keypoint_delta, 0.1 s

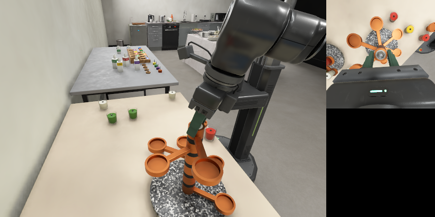R 80 234 311, -22 97 14, 54 0 84, 38. Camera 502, 0 51 86, 100 0 0

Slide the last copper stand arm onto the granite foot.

R500500499493500490506500510
